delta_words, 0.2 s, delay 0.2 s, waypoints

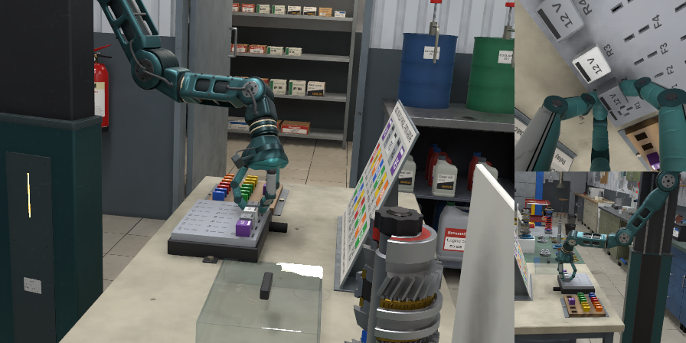R 30 416 1335, -1 100 5, -37 -5 93, 14, tips 0 -5 150, 30 18 151, -5 3 151. Base. Camera 480, 1 25 97, 100 -5 0

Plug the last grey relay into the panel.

R down 1 tipaway 0 open 16t500491503i514509500m493504502 B501500500
